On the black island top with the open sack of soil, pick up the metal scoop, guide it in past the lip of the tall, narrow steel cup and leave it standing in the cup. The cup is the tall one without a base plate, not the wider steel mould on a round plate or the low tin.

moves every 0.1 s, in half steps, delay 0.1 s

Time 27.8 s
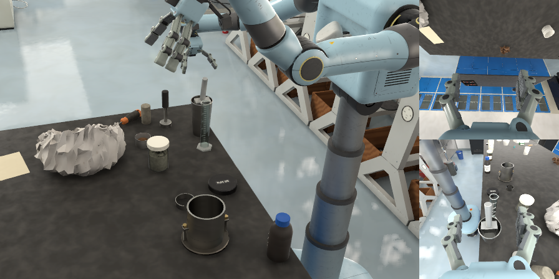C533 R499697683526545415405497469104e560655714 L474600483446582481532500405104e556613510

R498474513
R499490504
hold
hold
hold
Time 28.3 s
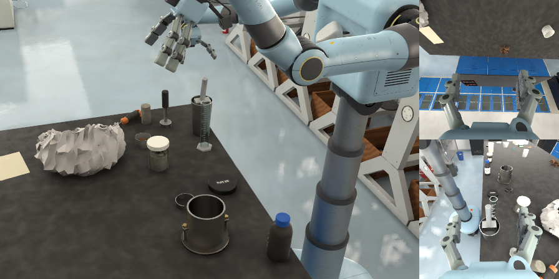C533 R498691686526545414405497469104e559652716 L474600483446582481532500405104e556613510

R502498500
hold
hold
hold
hold
hold
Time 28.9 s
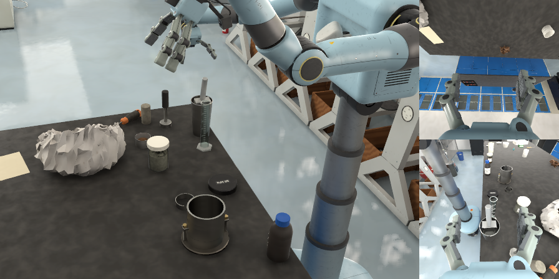C533 R498690686526545414405497469104e559652716 L474600483446582481532500405104e556613510

hold
hold
hold
hold
hold
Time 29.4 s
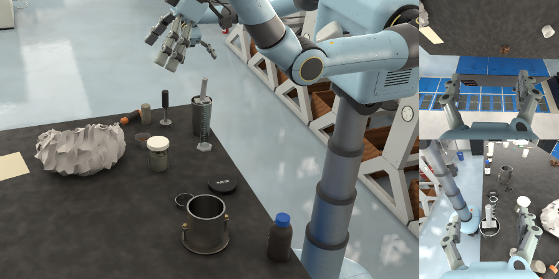C533 R498690686526545414405497469104e559652716 L474600483446582481532500405104e556613510

done
